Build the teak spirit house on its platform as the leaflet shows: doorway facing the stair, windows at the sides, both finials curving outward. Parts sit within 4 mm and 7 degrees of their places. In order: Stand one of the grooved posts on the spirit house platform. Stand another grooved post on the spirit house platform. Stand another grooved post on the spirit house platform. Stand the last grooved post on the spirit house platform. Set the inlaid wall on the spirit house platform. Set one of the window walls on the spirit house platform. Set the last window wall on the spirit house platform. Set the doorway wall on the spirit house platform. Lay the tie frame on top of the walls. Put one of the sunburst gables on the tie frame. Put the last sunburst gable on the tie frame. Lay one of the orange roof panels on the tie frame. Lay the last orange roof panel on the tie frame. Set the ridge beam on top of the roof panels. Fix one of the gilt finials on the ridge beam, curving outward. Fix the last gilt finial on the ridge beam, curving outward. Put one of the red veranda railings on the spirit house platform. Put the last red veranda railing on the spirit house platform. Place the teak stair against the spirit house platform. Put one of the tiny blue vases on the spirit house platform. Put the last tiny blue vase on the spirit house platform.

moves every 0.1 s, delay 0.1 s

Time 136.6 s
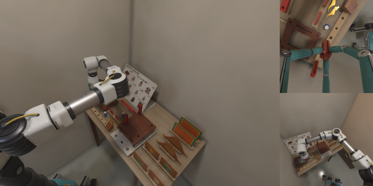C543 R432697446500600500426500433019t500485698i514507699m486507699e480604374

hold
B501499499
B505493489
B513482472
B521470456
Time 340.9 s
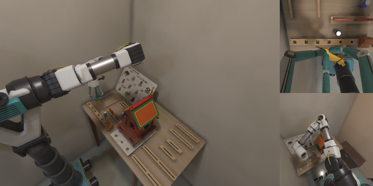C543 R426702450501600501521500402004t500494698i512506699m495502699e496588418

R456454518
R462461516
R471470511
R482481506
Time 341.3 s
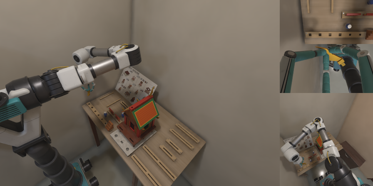C543 R412688457500600500521500402004t500494698i512506699m495502699e492596426

R491490502
R497496500500500500500
hold
hold
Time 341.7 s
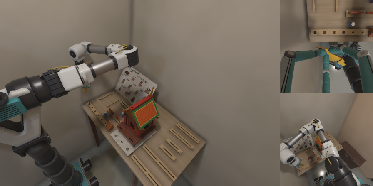C543 R409684458500600500521500402004t500494698i512506699m495502699e491597428

hold
Ri490495496 B499501495
B497502487
B495503479
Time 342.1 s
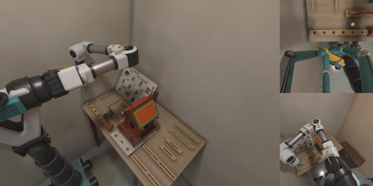C543 R411685457500600500520500402003t500494698i512506699m495502699e493597426

B493504470
B491505461
B490507453
B488508446
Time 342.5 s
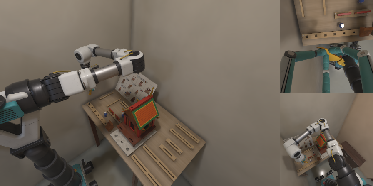C543 R425684448500600500509500400003t500494698i512506699m495502699e502597408

B487509439
B485510433
B484511428
B484511424
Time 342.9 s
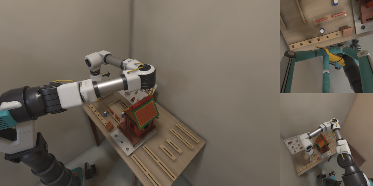C543 R446684429500600500489500401003t500494698i512506699m495502699e513597374

B483512421
B482512418
B482513417
B483513417
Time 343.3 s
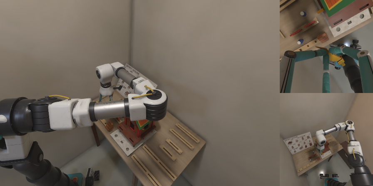C543 R466684400500600500465500406003t500494698i512506699m495502699e518597331

B483513419
B483512421
B483511423
B484510427
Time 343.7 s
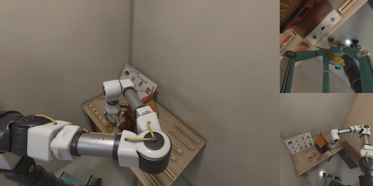C543 R477684368500600500444500417003t500494698i512506699m495502699e512597288

B485510432
B487510437
B488509444
B490507451
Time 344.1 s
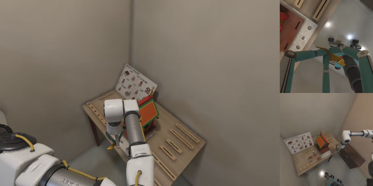C543 R482684341500600500429500430003t500494698i512506699m495502699e500597256

B491505459
B493504467
B495503476
B497502485
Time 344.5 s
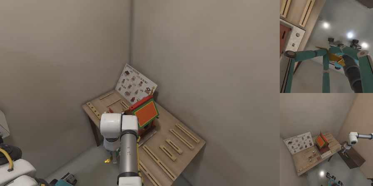C543 R482684326500600500422500437003t500494698i512506699m495502699e492597240

hold
Ri490495497
hold
hold
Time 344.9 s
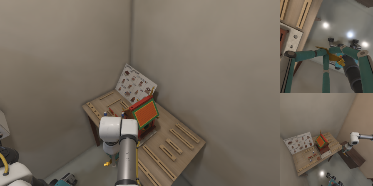C543 R482684325500600500421500438004t500494698i512506699m495502699e491597238

hold
R496488506503495502500
R494477513507489505500
R491470523512481508500
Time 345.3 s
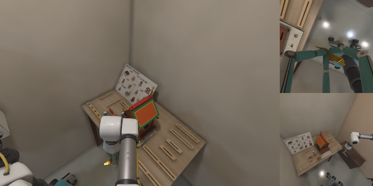C543 R481682327498600503425500434004t500494698i512506699m495502699e490597237

R488470531517475511500
R487474536521471511500
R487477538523470511500
R487479538525470509500
